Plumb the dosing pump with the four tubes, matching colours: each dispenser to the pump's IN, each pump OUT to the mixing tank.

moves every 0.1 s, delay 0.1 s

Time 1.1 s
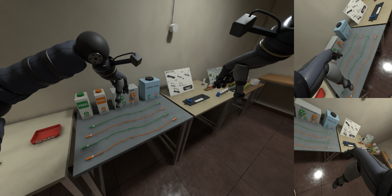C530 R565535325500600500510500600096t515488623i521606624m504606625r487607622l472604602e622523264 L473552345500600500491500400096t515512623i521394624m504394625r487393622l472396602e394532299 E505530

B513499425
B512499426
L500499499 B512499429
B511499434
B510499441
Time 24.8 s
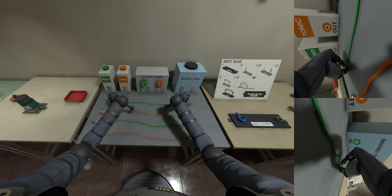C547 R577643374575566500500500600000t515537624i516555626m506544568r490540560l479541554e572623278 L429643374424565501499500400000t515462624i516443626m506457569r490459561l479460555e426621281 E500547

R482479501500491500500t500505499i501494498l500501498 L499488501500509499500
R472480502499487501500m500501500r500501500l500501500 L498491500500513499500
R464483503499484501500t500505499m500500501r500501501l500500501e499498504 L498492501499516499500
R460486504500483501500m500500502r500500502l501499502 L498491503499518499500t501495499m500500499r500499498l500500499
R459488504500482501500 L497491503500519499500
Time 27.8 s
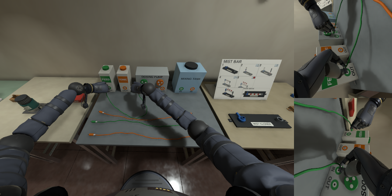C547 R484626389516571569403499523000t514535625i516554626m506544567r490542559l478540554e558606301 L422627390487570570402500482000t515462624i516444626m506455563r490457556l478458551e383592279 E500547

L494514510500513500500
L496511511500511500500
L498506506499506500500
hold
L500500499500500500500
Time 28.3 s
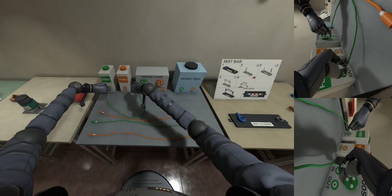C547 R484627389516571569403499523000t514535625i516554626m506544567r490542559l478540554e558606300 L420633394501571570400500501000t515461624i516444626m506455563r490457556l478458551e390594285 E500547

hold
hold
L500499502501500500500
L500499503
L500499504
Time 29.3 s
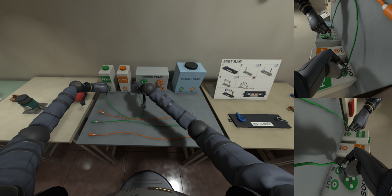C547 R484626389516571569403499523000t514535625i516554626m506544567r490542559l478540554e558606301 L420633397501571571400500501000t516461624i516444626m506455563r490457556l478458551e392593288 E500547

R501504502 L499499510
R502504502499498500500 L499499511501500500500t499492498i501508498
R502505502 L498499512m500500501r500501501
R502505504499498500500 L498500514
R501507504499497500500 L498501516m500500502l501501501
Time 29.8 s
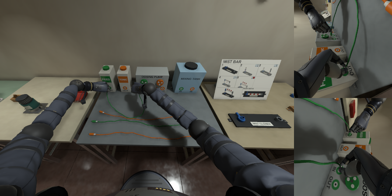C547 R484627390515571569402500521000t514535625i516554626m506544567r490542559l478540554e559605302 L420632399502571570400500502000t518462625i516444626m506455563r490457556l478458551e394593291 E500547

R501508505499498500500 L497502517
R501508506498498500500 L498502515
R501506505498497500500
R502506506 L496500514
R502508507499498500500 L495501513
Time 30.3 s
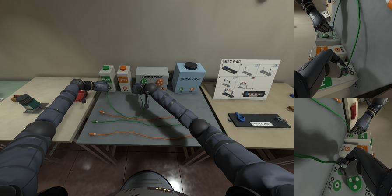C547 R485630391511572568401500516000t514535625i516554626m506544567r490542559l478540554e560604303 L420632401502571570400500503000t519462625i517444626m506455565r490458558l479459552e395592294 E500547

R501507507498498500500 L497500510
R500505506498498500500 L499500507
R500504505 L499500503
R500503504 L500500500
R501502504 L501500499
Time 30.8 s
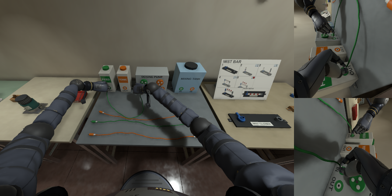C547 R486632392509574567401501513000t514535625i516554626m506544567r490542559l478540554e560603303 L420632399502571571400500502000t518462625i516444626m506455565r490458558l479459552e394593291 E500547

L501500497t499490497i502508497r500500501l500500501
R499500500 L500500497
Lt500489497i502509497
Lt500489496i501510497m500500499r500500499l500499499
R500500500
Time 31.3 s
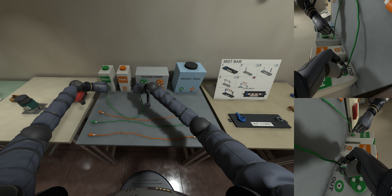C547 R486633393509574567401501513000t514535625i516554626m506544567r490542559l478540554e560603303 L420632398501570571400500501000t516462625i517444626m506455565r490458559l478459553e393593288 E500547

Lm500500498r500499498l500499498
Ll500500499
R501500501 Lt501495498i501505498m500500501r500500501l501501501
R501500502501499501500 Lt501504500i500497499m500501505l501502505
R500500503 Lt501510500i499491499m500501509r500502505l501502507
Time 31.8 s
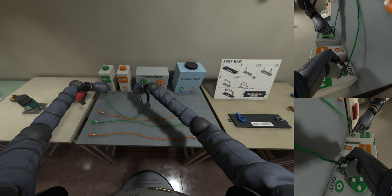C547 R486633393509574567401501513000t514535625i516554626m506544567r490542559l478540554e560603303 L420632398501570571400500501000t514461624i516444626m506455564r490457557l478459551e393593288 E500547

R500500504 Lt501511500i499490499m500501505r500502507
R500499505 L500500500i499492500l500501504
R501500506 Lt500504500m500500502r500501504l500500502
R502500507 Lt500501500i500500501r500500502
R503499508
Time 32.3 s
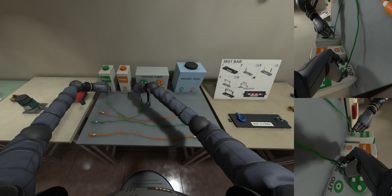C547 R486633395508573567401500512000t515535625i516554626m506544567r490542559l478540554e559602304 L420633398501570571400500501011t515472624i515434625m507456571r490460565l478461559e393594289 E500547

R504499509t500508498i501493498 Li500501500m500500502
R505500510t500509497i501492498
R505500510t500510497i501492497m500500499r500500499l501501499
Rt500512497i501491497m500500498r500500498
Rt500513496m500500497r500501498l500501498
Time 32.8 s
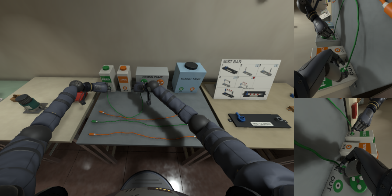C547 R486632397508574567401500512000t516534625i517551626m506544567r490542559l478540554e558600306 L420632398501570571400500501011t515472624i515435625m507457574r490460566l478461560e393594289 E500547

Rr500501498
Rm500501498r500501498
hold
L501502503
L501503504
hold
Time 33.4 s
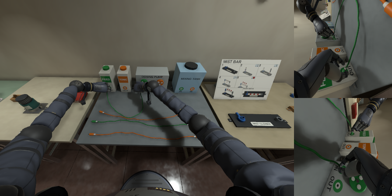C547 R486632397507574567401500512000t516534625i517551625m506545563r490543556l478541552e558600306 L420632398501570571400500501011t515472624i515435625m507457574r490460566l478461560e393594290 E500547

hold
hold
R504502512
R504502514
R505502514
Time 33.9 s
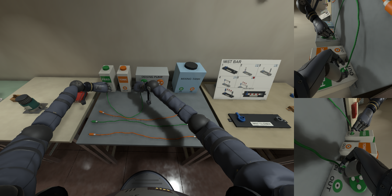C547 R486632398508574567401500512000t516534625i517551625m506545563r490543556l478541552e558600306 L420633399501570571400500501011t515472624i515435625m507457574r490460566l478461560e393594290 E500547

R507501516
Rt499512497i501493498m500500501
R508502515r500499501
R509503515
R510503514
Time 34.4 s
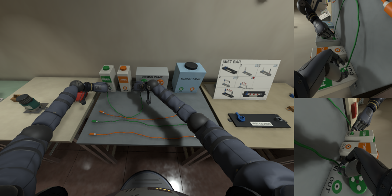C547 R485632399507574567401499511000t517533626i517550625m506545564r490542557l478541552e557599307 L420632399501570571400500501011t515472624i515435625m507457574r490460566l478461560e393594290 E500547

R508503511i501493497m500499501l501500501
R505502507
R504502503
R502502499
R502502497
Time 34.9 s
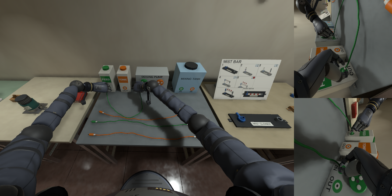C547 R485632398508573567401499512000t516535625i517553626m506544565r490542558l479541553e558600305 L420633398501570571400500501011t515472624i515435625m507457574r490460566l478461560e393594289 E500547

R501502496t500512496i501489496
R500501496 L499500500
Rm500501499r499501499l500500499
Rt502511497m500501498 L500499499
hold
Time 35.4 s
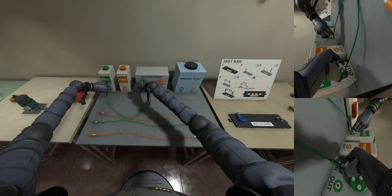C547 R486632396508573568401500512000t514537625i516554626m506545564r490542557l479541552e558601304 L420633398501570571400500501011t515472624i515435625m507457574r490460566l478461560e393594289 E500547

R500499499r500501499l500500499
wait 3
R500499500
hold
R500500499
hold
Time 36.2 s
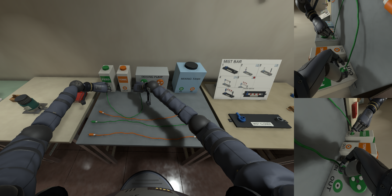C547 R486632397508573568401500512000t514537625i516553626m506545563r490543556l478541551e558601304 L420633398501570571400500501011t515472624i515435625m507457574r490460566l478461560e393594289 E500547

hold
Rt502509497i502491497m500500501r500499501l500500501 L500497498
Rt501502498i500500499m500498504r500498504l501499503 L501492496
Rt501494499i499509499m500500506r500498507l501498507 L501488493500499500500
Rt501492500i498512500m500499508r500499504l501499504 L500487489500497500500
R501495496t501491500i498512499m500500503r500497504l500499502 L500489486500494501500
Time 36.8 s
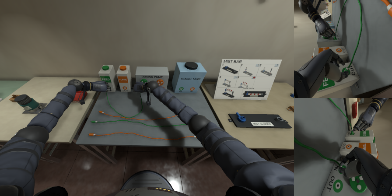C547 R486633396508573568401500512001t514534624i516557625m506544568r490541561l479540556e558601304 L420629396500570571400500500011t515472624i515435625m507457574r490460566l478461560e391593287 E500547

R503488493t500495500i499506500m500500502r500498503l500500502 L501491485500490501500
R509484489500503499500t500499500m500500502r500499503 L502494485500488500500
R517483485500509499500 L503495485501488500500
R525487483501513500500m500500502r500501501l500500502 L503496484501487500500
R530493482501516499500m500500502r500501501 L503497484501487500500
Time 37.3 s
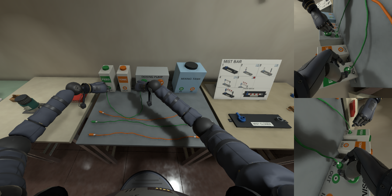C547 R491626391515573567402500521012t515528624i515566625m506544572r490540565l478540558e563603302 L420625388485570570402499480011t515472624i515435625m507457574r490460566l478461560e382592277 E500547

R532497482501517499500 L503499484500487500500
R533499483501518499500l501500500 L503500484500487500500
R534500484501518498500 L502499484501487500500
R534499484501518498500 L502499484501487500500
R534500484500518499500 L502500485500487501500
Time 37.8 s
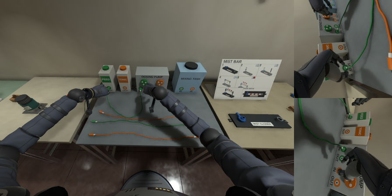C547 R510624381537571560414501551011t515528624i515566625m506544574r490540566l479539559e571611293 L421625379468569565410499456011t515472624i515435625m507457574r490460566l478461560e378592269 E500547

R533500484500517499500 L502500485500486501500
R534500484501518498500 L502500485501486500500
R534500484501518498500 L502500485501487500500
R533500484501517498500 L502500485500487501500
R534500484501518499500 L501501485500487501500
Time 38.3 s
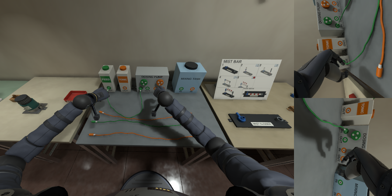C547 R530624371556569545436501577011t515528624i515566625m506544574r490540566l479539559e576616286 L421625370452568556424499435011t515472624i515435625m507457574r490460566l478461560e380600264 E500547

R534500484500518499500 L502501485501487501500
R534500484500518498500 L502501485501487501500
R534499485501518498500 L502502485500486501500
R534500485501517499500 L502502485500486500500
R534501485501517499500 L502503485501487500500
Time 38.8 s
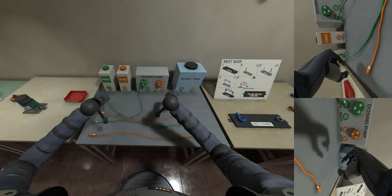C547 R550624362569568525465501594011t515529624i515566625m506544574r490540566l479539559e580619279 L422625361439567542443500418011t515472624i515435625m507457574r490460566l478461560e386608262 E500547

R534503484500518498500 L502503486501488501500
R532503485500517498500 L502503488500489501500
R529505487501515499500 L501503490500490501500
R524505490501512499500 L501503492500493501500
R517504492500509499500 L501502494500495500500
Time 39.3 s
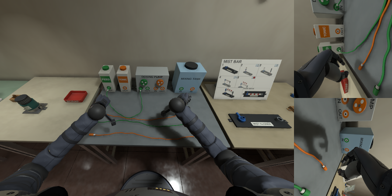C547 R568626353575566503496500600011t515529624i515566625m506544574r490540566l479539559e584621274 L422627354431566529461500408011t515472624i515435625m507457574r490460566l478461560e393614261 E500547

R509502495500506499500 L500500497500497500500
R503501498 L500500499
hold
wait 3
L500499499
L500498498
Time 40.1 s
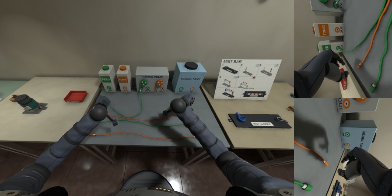C547 R571627351575566498503500600011t515529624i515566625m506544574r490540566l479539559e585621272 L422627352430566527464500407011t515472624i515435625m507457574r490460566l478461560e395615261 E500547

hold
R500500500
hold
hold
R499506499500498500500e505499497 L499507500
R498513499500496500500 L499514500
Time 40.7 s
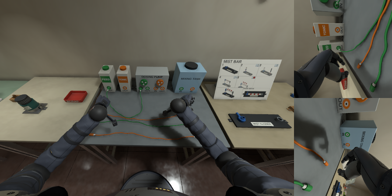C547 R571627351575566499502500600011t515529624i515566625m506544574r490540566l479539559e585621272 L422627352430566527464500407011t515472624i515435625m507457574r490460566l478461560e394615261 E500547

R497521498500495500500 L500520499
R496526497500494500500 L501525500e500503493
R497526497500495500500 L500527500
R498524499 L499525500
R499519499 L500519500
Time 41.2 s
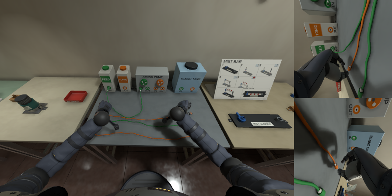C547 R569639350576565505493500600011t515529624i515566625m506544574r490540566l479539559e588623266 L422639352429566527465500406011t515472624i515435625m507457574r490460566l478461560e395617257 E500547

R500513500 L501513500
R500507500 L500506499
hold
L500501500
Lt501500500
Rt501503500i500496500 Lt501496500i500504500
Rt501504500
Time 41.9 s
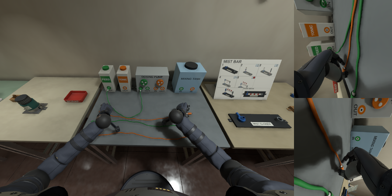C547 R569644350575565505493500600011t514529624i515566625m506544574r490540566l479539559e587624264 L422644352429566527464500407011t514472624i515435625m507457574r490460566l478461560e396618256 E500547

Ri501495500 Lt501495500i501505500
Rt501504500i501494500 Lt501496500i501506500
Rt501504500i501494500 Lt501496500i501506500
R500501500i501494500 Lt500496500i501507500
Rt500504500i501493499 Lt500496500i501508499
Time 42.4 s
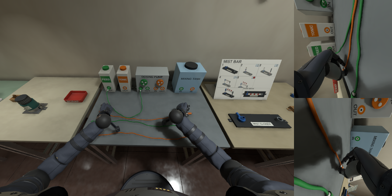C547 R569644350575565505493500600003t515534624i515561626m506544574r490540566l479539559e587624264 L422644352430566527464501407003t515466624i515439626m507457574r490460566l478461560e396618256 E500547

Rt500502500i501492499 Lt500496500i501509499
Rt500503499i501494498 Lt500499499i501506498
Rt501507498i502490497m500500497r500500498l500500498 Lt501495498i502509497m500500499r500500499l501500499
Rr500500497 Lt501494497i502509496m500500497r500500497l501500497
Rt501508498m500500497l500500497 Lt501492498i502509497
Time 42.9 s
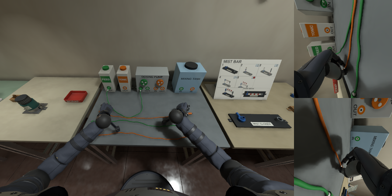C547 R569644350575565506493499600000t515537624i516556626m506544573r490540565l479540558e587624264 L422644352430565527464501407000t515464624i516444626m507457574r490460565l479461559e396618256 E500547

Ri502491497m500500497r500500497 Li502509497m500500497r500500497
Ri501491497m500500497r500500497l501501498 Li502510497m500500497r500500497l501500498
Ri501490497m500500497l501501498 Li501510497m500500497l501499498
R500500500m500500497r500500497l501501498 L500501500m500500497r500500497l501499498
R498494501499499500500 L500496501t501493498m500500497r500500497l500500498
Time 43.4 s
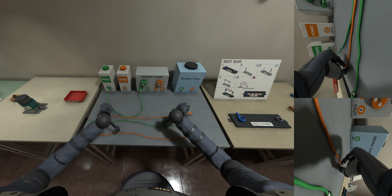C547 R569644350575565505493499600000t515537624i516556626m507544568r490540561l479540555e587624264 L422644352430566527464501407000t515463624i516445626m507456569r490460561l479460555e396618256 E500547

R496487503500498500500i501492497m500500497r500501497l500500498 L501489502
R491482506500493501500t500505499i501494499 L504484505500504500500t500494499i501507498m500500497r500499498l500500498
R486480509499488501500t500504499i501495499m500500499r500502499 L507483507499509500500t500496499i501505498m500499499l500499499
R481481513499484501500m500500501r500501501l500500501 L509483510499512500500r500498500l500499500
R476484516500482501500t500506499i501494498m500500502 L512483514500514499500i501506498m500500502r500499501l500500501
